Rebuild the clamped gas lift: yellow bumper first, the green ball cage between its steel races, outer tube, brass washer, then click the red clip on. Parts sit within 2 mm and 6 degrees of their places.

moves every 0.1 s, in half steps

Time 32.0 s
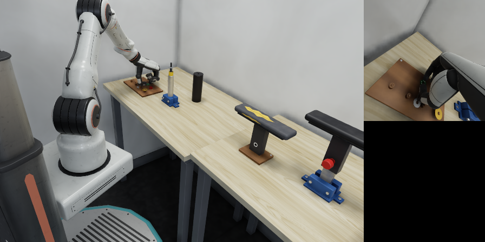C533 R461673605504600502579496562004t525548655i526584657m509561605r486557594l470555584e429556491

Rm500500495r500500496l501501496
Rt501505498i501495498r500500496
Rm500500495r500500496l501501496
Rt501506498i501494498m500500496r500500496l501501497
Rm500500496r500501496l500501497
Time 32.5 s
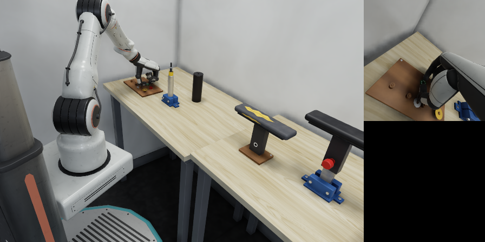C533 R461673605504600502579496562004t525547655i526584657m509562598r486557588l470557579e429556491

Rt500507497i501493497m500500496r500501496l500501497
R501494497t500509497m500500496r500501496l500501497
R501488497t501509496i502492496m500501496r500501497l500501497
R501478497t501508497i501493497m500501497r500501497l500501497
R503472495t501505498i501495498m500501497r499502497
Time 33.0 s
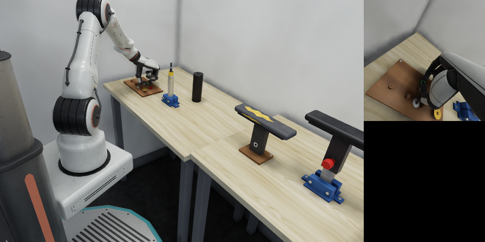C533 R461671605504600502579496562004t525548655i526584657m509563592r486558582l469559574e429555490

R510460486m500501498
R520446470r499502499
R530430458500498500500r500502499
R538424449
R542420444501498502500t500506497i500494497
